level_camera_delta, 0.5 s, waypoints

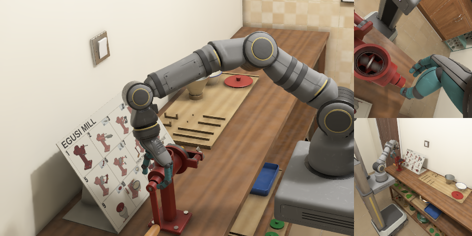R -112 699 1002, -36 92 13, 74 37 -57, 40, tips 13 13 104, 18 66 106, 4 65 105. Base. Camera 909, -4 47 88, 100 8 0

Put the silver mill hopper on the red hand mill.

R497461532480549508501t500500500i500500500m500500500 B500500500
